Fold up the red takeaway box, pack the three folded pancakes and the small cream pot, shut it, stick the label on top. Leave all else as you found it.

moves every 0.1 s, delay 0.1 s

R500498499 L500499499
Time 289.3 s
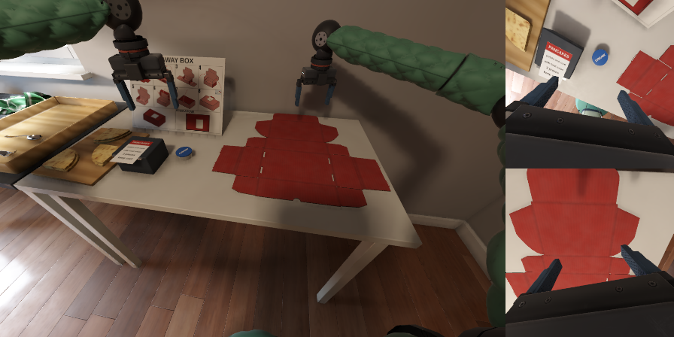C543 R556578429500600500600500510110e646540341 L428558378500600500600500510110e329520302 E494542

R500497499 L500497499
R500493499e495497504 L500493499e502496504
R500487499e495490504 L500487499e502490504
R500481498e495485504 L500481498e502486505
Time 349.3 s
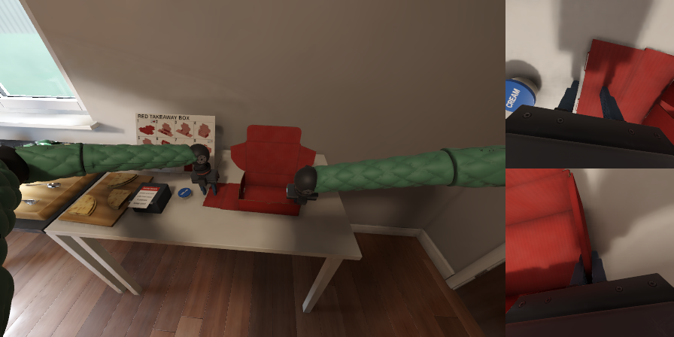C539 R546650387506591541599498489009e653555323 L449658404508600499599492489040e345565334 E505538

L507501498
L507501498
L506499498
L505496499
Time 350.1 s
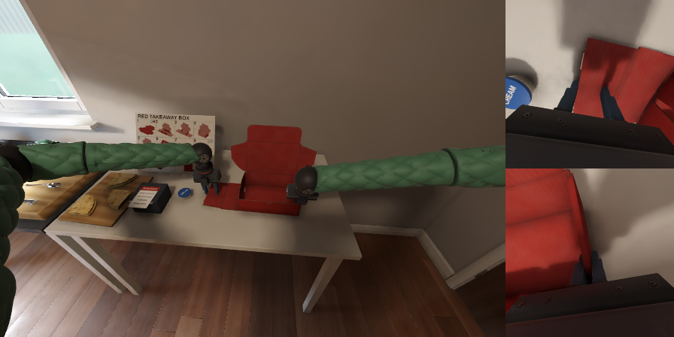C539 R547650387506591541599498489009e653555322 L451656403507600499599493488041e346565336 E505538

L507483498499500492500e498500498
L509479498499500489500e496499496
L510481498499500490500
hold
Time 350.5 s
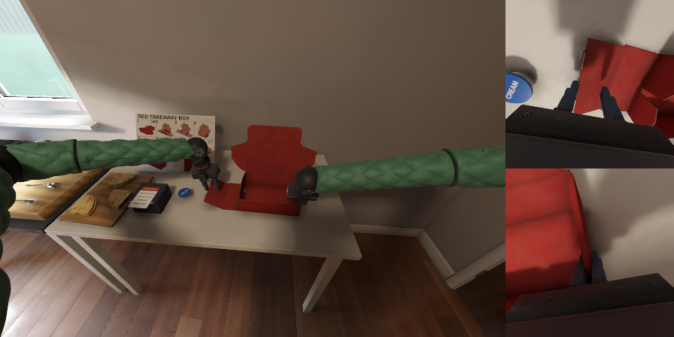C539 R547651387507591541599498489009e654555322 L453649404518598498598482488041e343564333 E505538

hold
hold
hold
L512488498499500494500
L521478497499501489500
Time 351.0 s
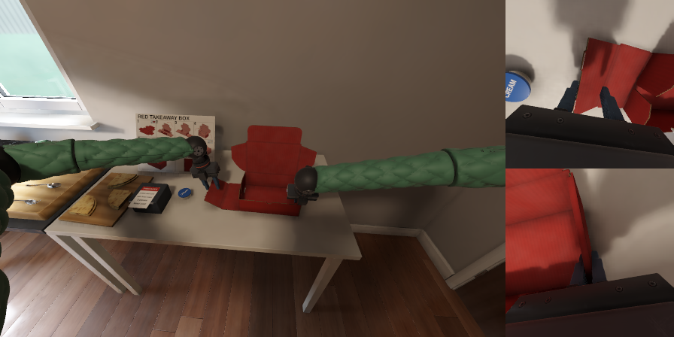C539 R547651387507591541599498489009e653555323 L453648403520598498597480489041e343564333 E505538

L526478496499501489500
L529483496499500490500
L531490495499500491500e511507510
L531496495499500492500e514509512
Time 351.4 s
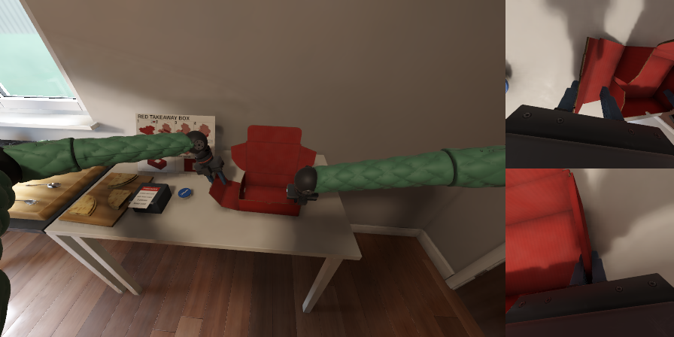C539 R547651387507591541599498489009e653555323 L464640402534594496593466488040e343565333 E505538

L529503495499500493500e513511511
L522506496
L499500499501500502500
L476492502501500508500
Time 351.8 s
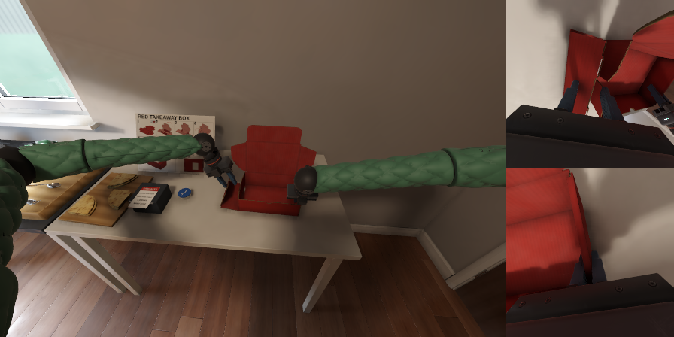C539 R546651387507591541599498489009e653555323 L475641401542591495590458489040e347567336 E505538

L462493504501500510500
L459497504501500509500e492491493
L461490504500500500500e482495483
L470482503500500491500e479501478
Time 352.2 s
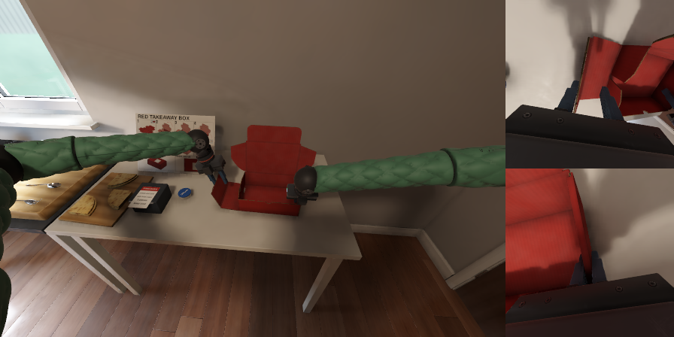C539 R546651387507591541599498489009e653555323 L461640402530595496595470488040e343563333 E505538

L483487501499500492500
L494493500
hold
hold
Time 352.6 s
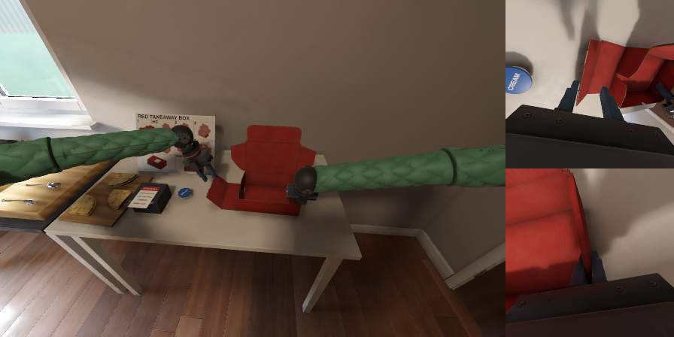C539 R547650387507591541599498489009e654555323 L453635404539592495591461489040e336563325 E505538

L484503501500500494460
L467510502499499488500
L470525501499499489500
L489536500499500494500e502519499
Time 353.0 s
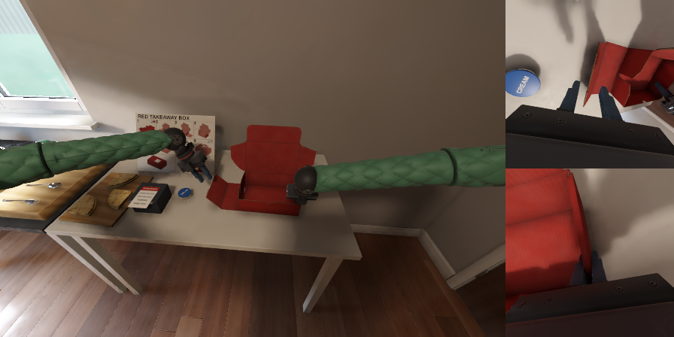C539 R546650387507591541599498489009e653555323 L446637404546588495588453489025e331566319 E505538

L511535499e512514513
L524529498
L529518495
L529508495
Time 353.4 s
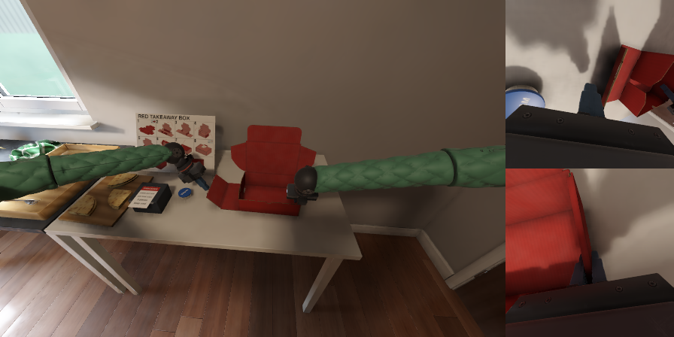C539 R547650387506591541599498489009e654555323 L448652404551586493585448490000e334572321 E505538

L527502495
L525499496
L518491497500500497500
L512483498500500493500
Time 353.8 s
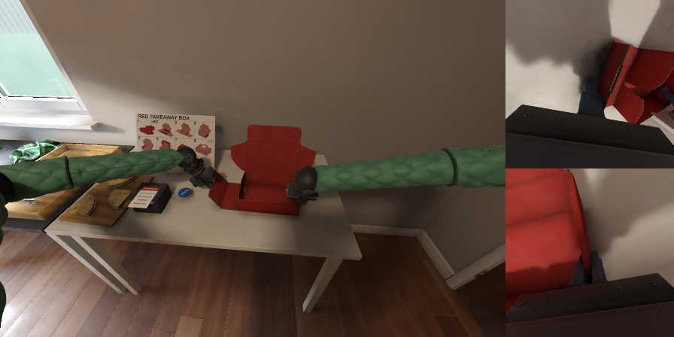C539 R546650387507591541599498489009e653555323 L459654403551586494585448490000e338574326 E505538

L512479497499500489500e500504499
L515478497498500486500
L517478497498500484500
L516481497499500485500
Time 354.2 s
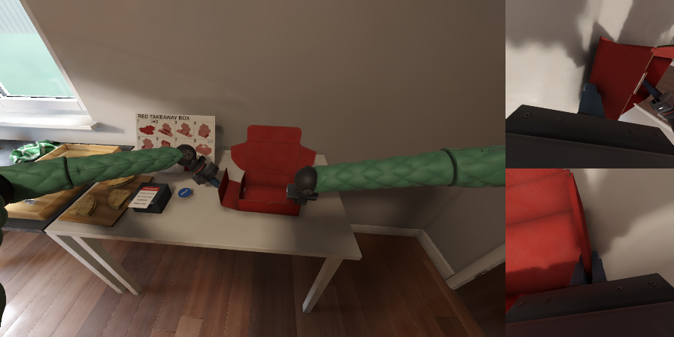C539 R546651387507591541599498489009e653555323 L465647402563577492576436491000e337576325 E505538

L511488498499500491500
L505494499
L502498499500500499500
hold
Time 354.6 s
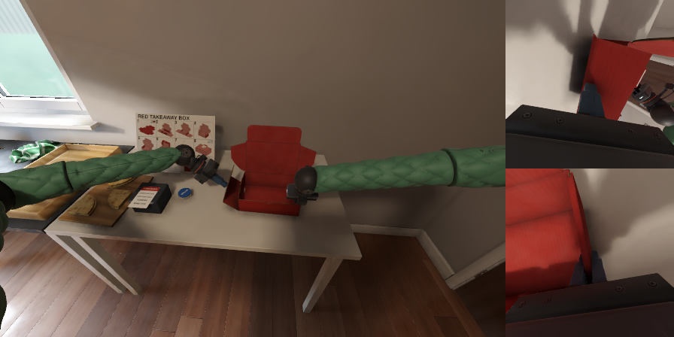C539 R546651387507591541599498489009e653555323 L469642401573567491567426492000e337579323 E505538

L501499499
hold
hold
hold
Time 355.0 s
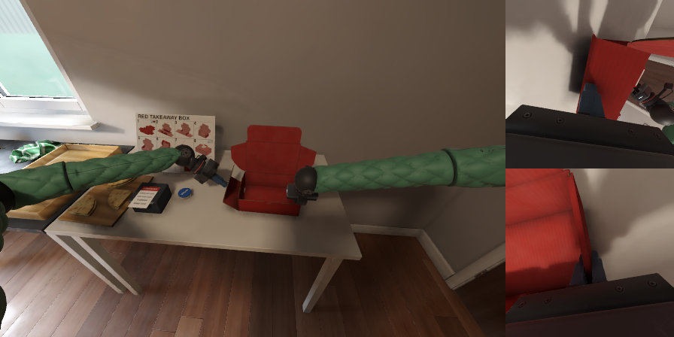C539 R546651387507591541599498489009e653555323 L469642402574567491566426492000e337579323 E505538

L501500499500500498540
L501501499500500496540
L502504499500500497540
L504505498500500499531
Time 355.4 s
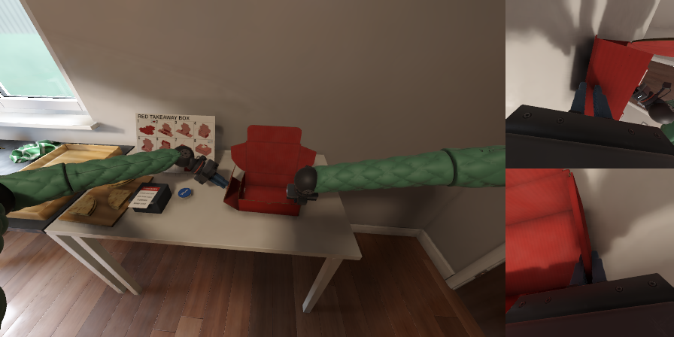C539 R546651387507591541599498489009e653555323 L469642402576565491564424492025e336581322 E505538

L510500496
L514495494500500501500
L516490492501498503500
L517486490503497506500e507486512
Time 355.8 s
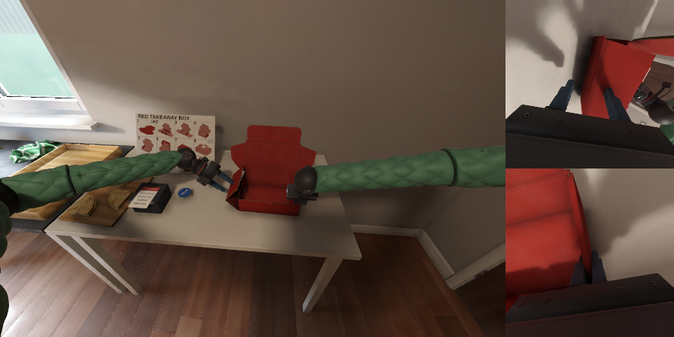C539 R546651387506591541599498489009e653555323 L472643401576564491564423492056e338582323 E505538

L519486489506496509500e508478515
L521488489508495511500
L522493489508494511500
L523496490508494511500
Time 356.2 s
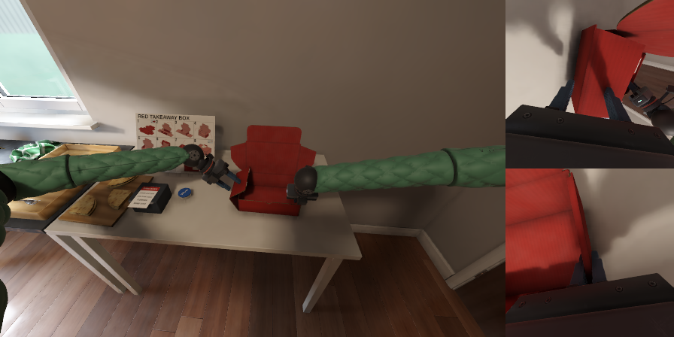C539 R546650387506591541599498489009e653555323 L480638397568573501573432491056e339573327 E505538

L519499493509494512500
L515501495510495513500
L510505496510495515500
L507509497512495519500
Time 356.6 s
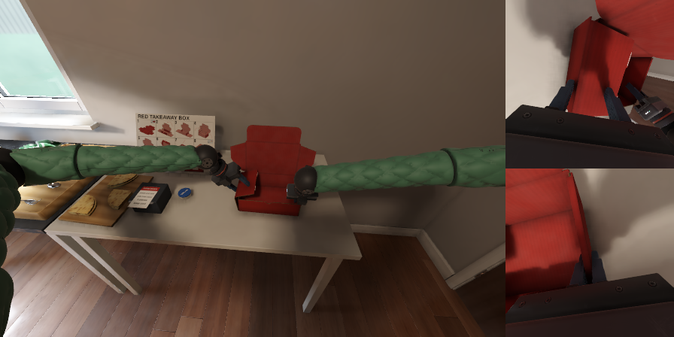C539 R546650387506591541599498489009e653555323 L488638394554582517584447490056e345566335 E505538

L502514499514496521500e531495526
L500515500514496521500e530496525
L499510500510497514500
L499502499504499506500
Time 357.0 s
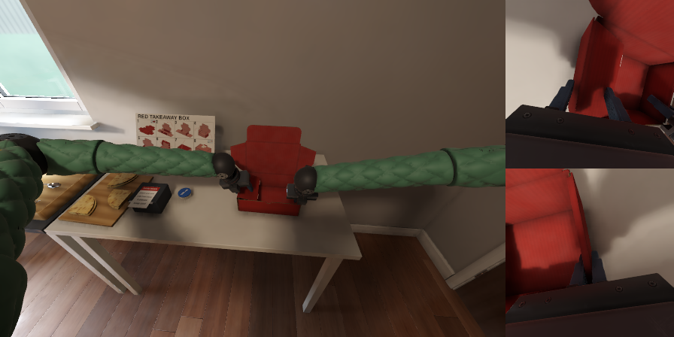C539 R546650387506591541599498489009e653555323 L489643394527589537596476488056e356563344 E505538

hold
hold
R501501499500500496525 L495504499500500505460
L491509500500500510460
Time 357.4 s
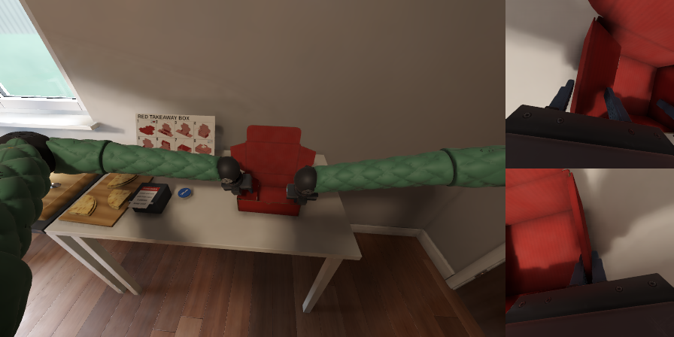C539 R546651387506591541599498489009e653555323 L489644394522589541597481488056e358563345 E505538

L491510500501500512460
L492508500501500512473
L494507500501500511500
R500496499 L495508499501500510500
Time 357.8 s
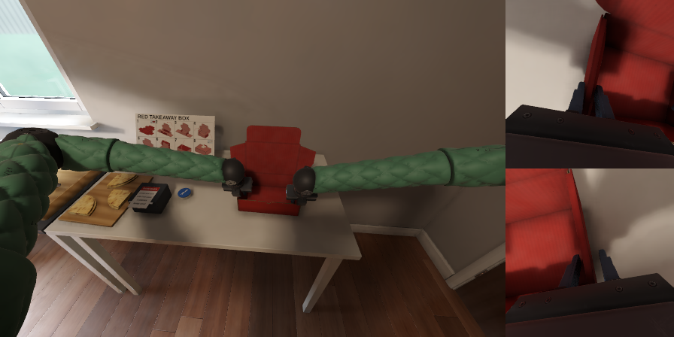C539 R546651387509591541599495489034e652555324 L486647394509590542599496488019e362562349 E505538

R498485495 L495508499501500508500
R495473492500500500500e501488499 Le510504506
R494467493496500501500e500482499 Le512498507
R493466496492501503500e499483500 L495508500500500505500
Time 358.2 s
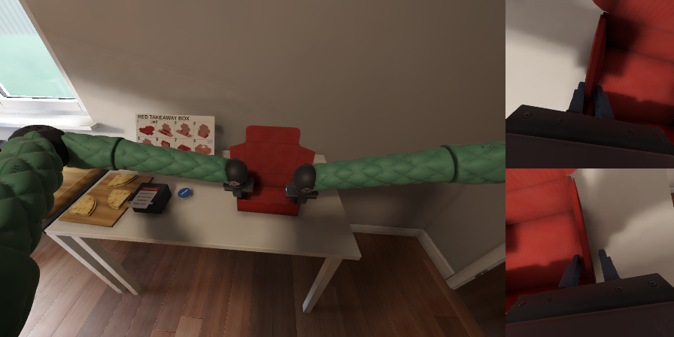C539 R545646385509591541599495489034e652552324 L486647394504590543599501488019e364562350 E505538

R493469500489502505500e497487501
R493472503487501505500e497488502
R495483503491500503500
R497492501
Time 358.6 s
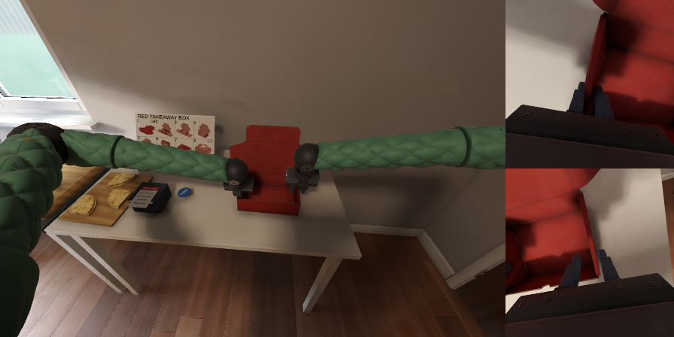C539 R543632385504596527599499488034e652544323 L486646394505590543599501488018e364560351 E505538

hold
R500499499
hold
hold
hold
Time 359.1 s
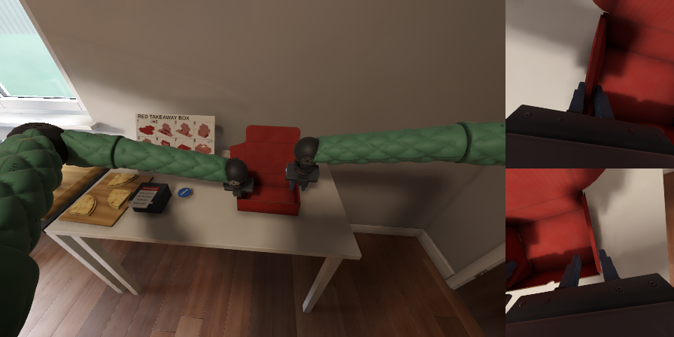C539 R543631385503597524599500488034e652543323 L486646394505590543599501488018e364560351 E505538

R500499500
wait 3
L495505500500500505510
L494503500
L495504500
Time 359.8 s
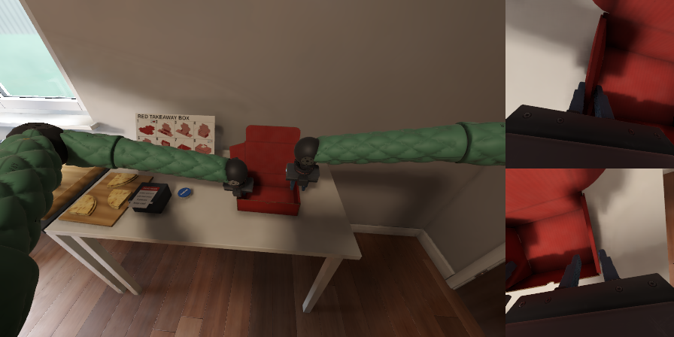C539 R543631385503597524599500488034e652543323 L485646394505590543599500488018e364560351 E505538

L497505499
L500502499
L500501499
hold
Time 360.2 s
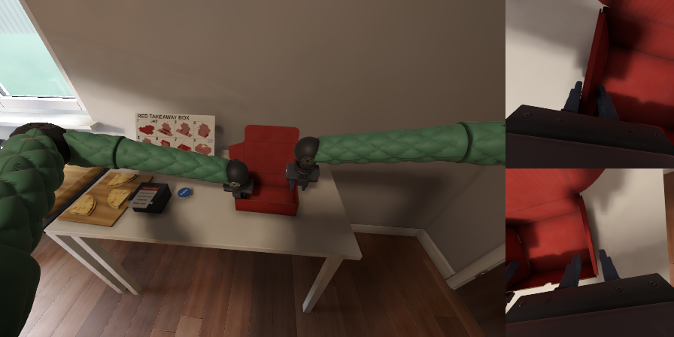C539 R543631385503597524599500488034e652543322 L485648394501590543599504488028e365560351 E505538

R500499499 L499500499500500501500
hold
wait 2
L500499499500500500490
L500499499500500500490
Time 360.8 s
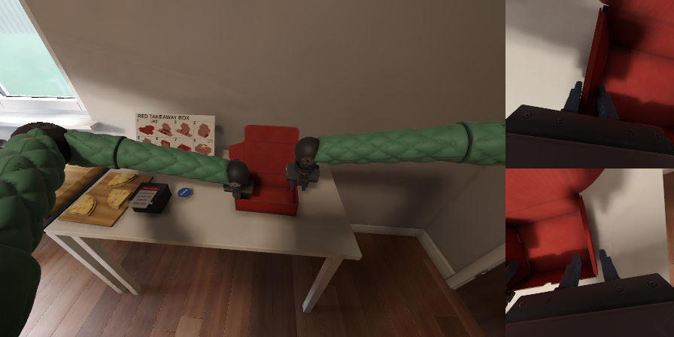C539 R543631385503597524599500488034e652543322 L484648394501591542599505488028e366560351 E505538

L500499499500500500490
L499500499500500501490
L499500499500500502490
L499500499500500502490
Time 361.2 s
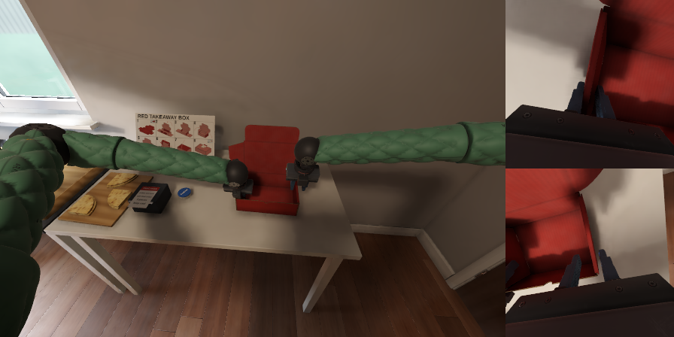C539 R543631385503597524599500488034e652543322 L485648394502591542599503488020e365560351 E505538

L499501499500500503491
L499501499500500504491
L500501500501500504492
hold
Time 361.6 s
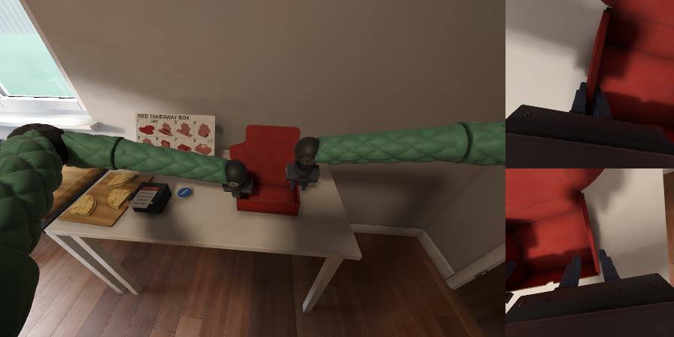C539 R543631385503597524599500488034e652543323 L485648394503591542599502488010e364561350 E505538

L500500499500500503497
hold
hold
R481497511497500504466
R463495524495500507500
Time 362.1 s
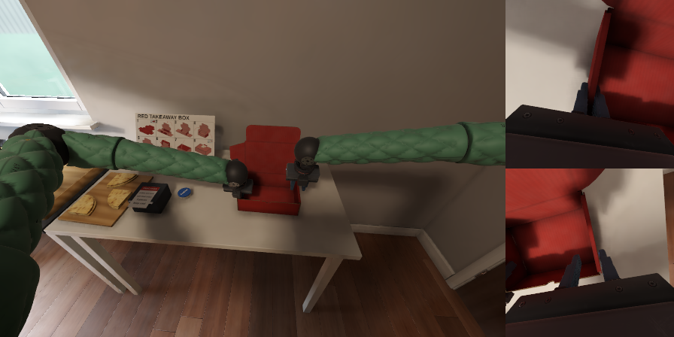C539 R543631385503597524599500488034e652543323 L485648394503590543599503488009e365561350 E505538

R455495530494499508500e466508530
R455495530494499508500e466509528
R454496527494499508500e465511527
R454497524495499508500e462515527
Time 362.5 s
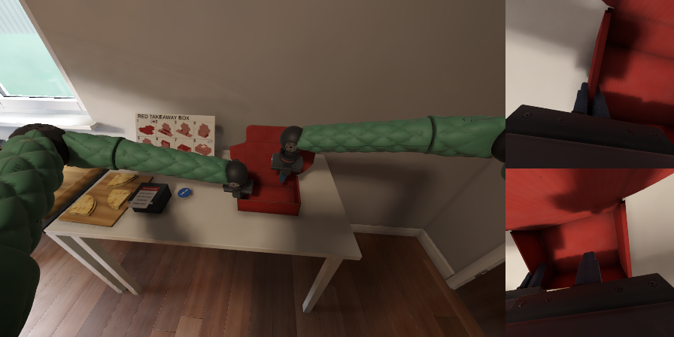C539 R526629397492598515599510489000e640546333 L485648394503590542599503488009e365561350 E505538

R452498520496499508500e462517525
R450501514496499507500e460517524
R449502510496499506500e459517523
R450503509497499506500e460520520
